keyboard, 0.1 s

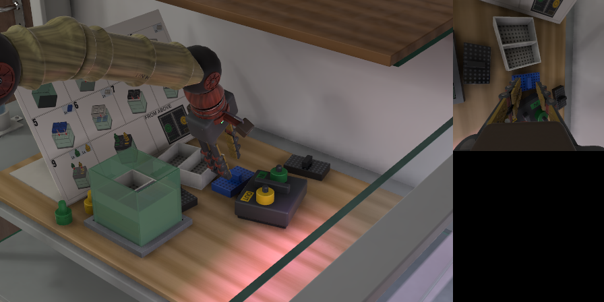R -1 744 1253, 18 89 42, 57 -44 69, 36. Base. Camera 1681, 0 50 87, 100 0 0

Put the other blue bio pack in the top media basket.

> d3 f3 w3 k2 j3 x1
